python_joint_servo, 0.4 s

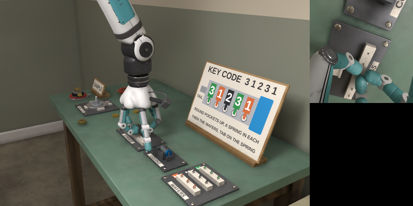R joints 0 60 91 0 29 -139, 617 3 29, -1 0 -100, -75 66 0, 8, tips 0 -12 133, 113 -37 129, 8 10 133, -7 9 133, -113 -37 129. Torso joints 807. Base. Camera 173 -657 426, 57 74 -36, 80 -61 0
arm.servo_j([-0.003, 1.047, 1.586, 0.002, 0.512, -2.424])
arm.gripper.move(0.008)
arm.move_thumb(0.000, -0.012, 0.133)
arm.move_index(0.113, -0.037, 0.129)
arm.move_middle(0.008, 0.010, 0.133)
arm.move_ring(-0.007, 0.009, 0.133)
arm.move_little(-0.113, -0.037, 0.129)
torso.move(0.807)
base.move(0.000, 0.000, 0.000)

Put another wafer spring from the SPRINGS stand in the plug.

arm.servo_j([-0.002, 1.053, 1.584, 0.004, 0.504, -2.425])
arm.move_index(0.112, -0.037, 0.129)
arm.move_middle(0.007, 0.010, 0.133)
arm.move_ring(-0.007, 0.009, 0.132)
arm.move_little(-0.113, -0.037, 0.130)
